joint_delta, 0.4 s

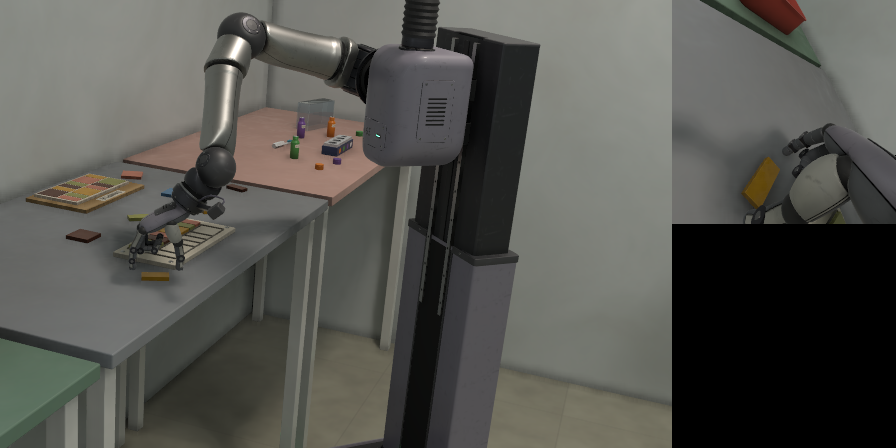R joints 107 3 40 90 66 51 -63, 546 21 27, 0 0 -100, 97 -25 0, 46, tips 12 -1 105, 13 79 105, 5 37 62, -8 34 55. Torso joints 770. Base. Camera 969 1488 605, -44 -84 -30, -89 44 9

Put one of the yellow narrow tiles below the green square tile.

R481494492488485494512491t500506500i500493500m500500500r500500500 B500500500
